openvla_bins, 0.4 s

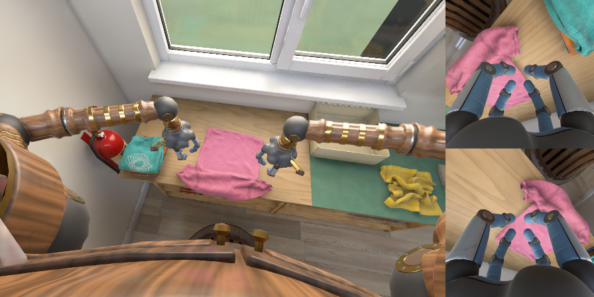R 211 70 879, -8 47 88, -97 -25 4, 34, tips 0 -27 179, 27 0 178, 0 27 179, -27 0 179. L -170 6 913, 7 49 87, -100 -1 9, 33, tips 0 27 179, 26 0 178, 0 -26 179, -27 0 179. Base. Camera 1780, 0 -47 -88

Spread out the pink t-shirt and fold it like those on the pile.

127 125 128 128 128 127 44 128 128 128 128 128 128 128 128 128 128 128 128 131 125 128 129 128 129 44 128 128 128 128 128 128 128 128 128 128 128 128 128 128 128
